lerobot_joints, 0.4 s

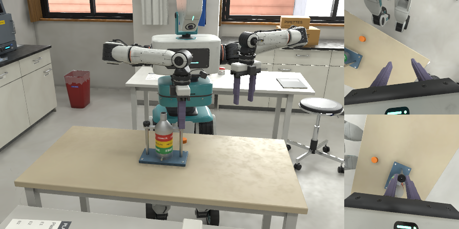R joints 105 20 -97 84 -76 90 -27, 492 -67 162, 0 0 -100, 100 1 0, 27. L joints 125 55 -105 124 114 -92 91, 349 220 203, 0 0 -100, -42 91 0, 69. Torso joints 316. Base. Camera 1684 -201 693, -92 8 -38, 8 100 0
{"right_j1.pos": 105.2, "right_j2.pos": 19.5, "right_j3.pos": -97.0, "right_j4.pos": 83.8, "right_j5.pos": -75.8, "right_j6.pos": 89.8, "right_j7.pos": -27.3, "right_grip.pos": 21, "left_j1.pos": 124.7, "left_j2.pos": 55.5, "left_j3.pos": -104.6, "left_j4.pos": 123.7, "left_j5.pos": 113.8, "left_j6.pos": -91.6, "left_j7.pos": 90.7, "left_grip.pos": 54, "t1.pos": 316.0, "forward.pos": 0.0, "left.pos": 0.0, "turn_left.pos": 0.0}

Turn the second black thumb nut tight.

{"right_j1.pos": 108.2, "right_j2.pos": 18.9, "right_j3.pos": -101.0, "right_j4.pos": 83.5, "right_j5.pos": -72.5, "right_j6.pos": 87.3, "right_j7.pos": 21.1, "right_grip.pos": 11, "left_j1.pos": 124.8, "left_j2.pos": 55.4, "left_j3.pos": -104.5, "left_j4.pos": 123.6, "left_j5.pos": 114.0, "left_j6.pos": -91.8, "left_j7.pos": 90.7, "left_grip.pos": 54, "t1.pos": 314.9, "forward.pos": 0.0, "left.pos": 0.0, "turn_left.pos": 0.0}
